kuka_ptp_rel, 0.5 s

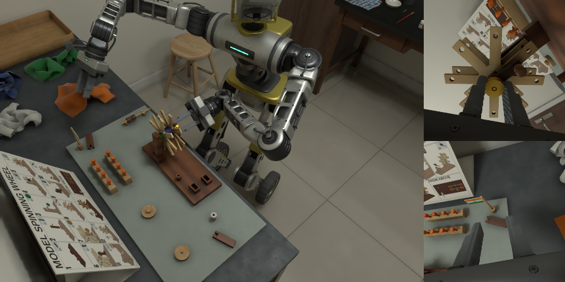R joints 114 71 -102 108 -105 66 50, 532 -340 204, 65 0 -76, -12 -99 -10, 34. L joints 72 14 -110 125 -27 -104 -44, 418 -33 133, 97 -23 2, 19 77 -61, 24. Torso joints 304. Base. Camera 944 473 938, -52 -36 -77, -59 81 2

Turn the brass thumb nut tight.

R: PTP_REL {A1 -0.15, A2 0.06, A3 -0.10, A4 0.11, A5 -0.19, A6 -0.20, A7 0.12}
L: PTP_REL {A1 17.01, A2 -9.11, A3 -13.50, A4 -0.22, A5 15.43, A6 -6.35, A7 -41.52}
L: GRIP(14.2)
SET_torso({t1 1.6})
